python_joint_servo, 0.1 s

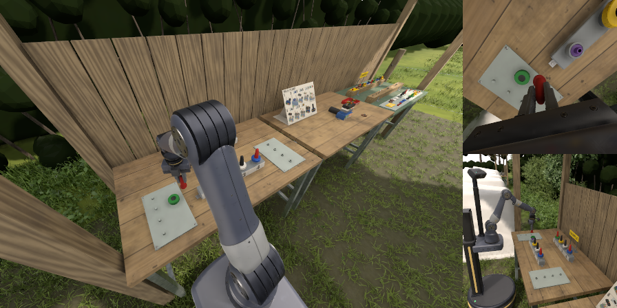R joints -7 34 85 0 62 35, 515 53 1010, 0 0 -100, -48 -88 0, 18. Torso joints 546. Base. Camera 11 108 1579, 62 -41 -67, -55 -84 0
arm.servo_j([-0.116, 0.587, 1.481, 0.000, 1.077, 0.611])
arm.gripper.move(0.018)
torso.move(0.546)
base.move(0.000, 0.000, 0.000)

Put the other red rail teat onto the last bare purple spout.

arm.servo_j([-0.048, 0.562, 1.500, -0.001, 1.084, 0.378])
arm.gripper.move(0.016)
